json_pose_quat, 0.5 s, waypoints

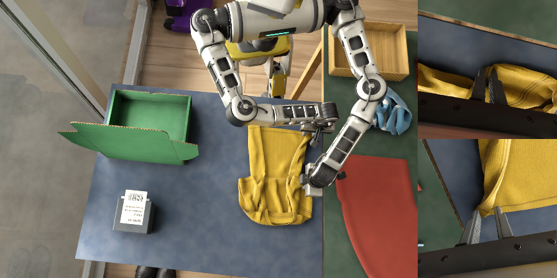R 370 129 28, 0 0 -100, -26 -97 0, 26. L 562 70 15, 1 0 -100, 96 -26 1, 8. Base. Camera 693 -311 1220, -29 4 -96, 16 99 0
{"right": {"position": [0.370, 0.129, 0.028], "rotation": [0.002, -0.991, 0.131, 0.000], "gripper": 0.026}, "left": {"position": [0.562, 0.070, 0.015], "rotation": [0.001, 0.795, 0.607, 0.004], "gripper": 0.008}, "base": [0.000, 0.000, 0.000]}

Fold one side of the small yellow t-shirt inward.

{"right": {"position": [0.377, 0.129, 0.007], "gripper": 0.034}, "left": {"position": [0.561, 0.071, 0.012], "rotation": [0.000, 0.795, 0.607, 0.002]}}
